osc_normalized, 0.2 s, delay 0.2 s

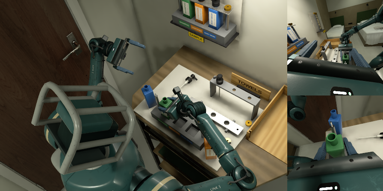R 422 104 136, -1 85 -53, 100 1 0, 53. L 441 244 340, 19 -98 -7, -90 -15 -40, 110. Base. Camera -20 -464 1203, 32 51 -80, 66 -72 -20

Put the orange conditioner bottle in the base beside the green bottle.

[0.005, -0.026, 0.036, 0.000, 0.000, 0.000, -0.10, 0.000, 0.000, 0.000, 0.000, 0.000, 0.000, -1.00, 0.000, 0.000, 0.000]
